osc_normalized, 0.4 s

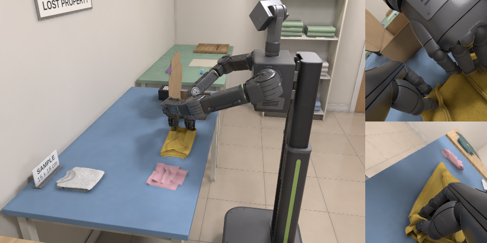R 429 -136 28, 0 0 -100, 0 100 0, 0, tips 12 30 104, 18 42 106, 4 43 106, -11 39 103, -23 40 92. L 528 -137 28, 0 0 -100, 0 100 0, 2, tips 12 -29 105, 19 -44 106, 1 -43 106, -11 -39 103, -23 -40 92. Base. Camera 183 1440 821, 17 -89 -42, -98 -19 -1

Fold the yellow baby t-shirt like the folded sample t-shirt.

[-0.002, 0.092, 0.168, -0.022, 0.007, 0.001, 1.00, 0.000, 0.000, 0.000, 0.000, 0.000, 0.000, 0.000, 0.000, 0.000, 0.000, 0.000, 0.000, 0.000, 0.000, 0.000, -0.002, 0.098, 0.166, -0.011, 0.002, 0.001, 1.00, 0.000, 0.000, 0.000, 0.000, 0.000, 0.000, 0.000, 0.000, 0.000, 0.000, 0.000, 0.000, 0.000, 0.000, 0.000, 0.000, 0.000, 0.000]
